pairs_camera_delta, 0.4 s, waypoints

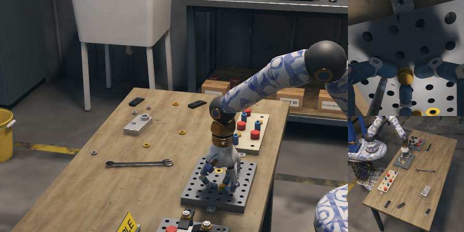R 139 207 1665, 3 90 44, -53 -36 77, 26, tips 0 -21 132, 18 10 132, -18 10 132. Base. Camera 944, -2 -90 -44

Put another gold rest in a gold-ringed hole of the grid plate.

position x=-1 y=-49 z=-23 grip=+1 thumb thumb_x=+0 thumb_y=-1 thumb_z=+0 index index_x=+1 index_y=+1 index_z=+0 middle middle_x=-2 middle_y=+2 middle_z=+0
